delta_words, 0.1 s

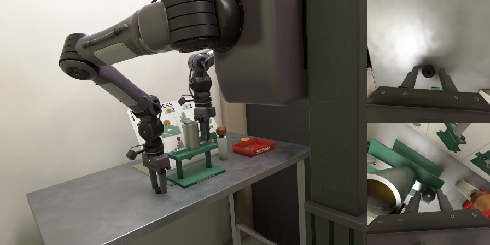R 56 279 1066, -1 100 0, 32 1 95, 39. L -131 399 903, 0 100 0, -58 0 82, 50. Base. Camera 421, -2 20 98, 99 11 0

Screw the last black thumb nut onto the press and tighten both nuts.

R right 1 up 1 ccw 26 L tipaway 0 B500500500
